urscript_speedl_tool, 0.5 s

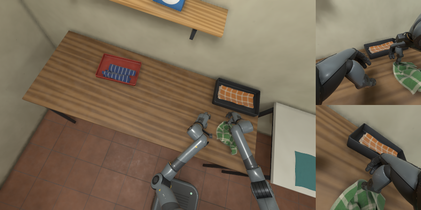R 664 1104 294, -10 99 -2, 39 6 92, 36, tips 17 20 124, 26 73 125, 6 73 124, -13 40 67. L 458 1021 251, 53 85 1, -27 18 -95, 45, tips 17 -16 124, 26 -78 125, 6 -78 125, -13 -41 67. Base. Camera 1146, 11 94 33, 99 -11 0

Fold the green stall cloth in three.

speedl(in_tool([0.002, 0.006, 0.038, 0.01, -0.01, -0.03]), a=5) # right
rq_move(159) # right
set_thumb([0.000, 0.000, 0.000]) # right
set_index([0.000, 0.000, 0.000]) # right
set_middle([0.000, 0.000, 0.000]) # right
set_ring([0.000, 0.000, 0.000]) # right
speedl(in_tool([0.000, 0.000, 0.000, 0.00, 0.00, 0.00]), a=5) # left
rq_move(134) # left
set_thumb([0.000, 0.000, 0.000]) # left
set_index([0.000, 0.000, 0.000]) # left
set_middle([0.000, 0.000, 0.000]) # left
set_ring([0.000, 0.000, 0.000]) # left
set_base([0.000, 0.000, 0.000])
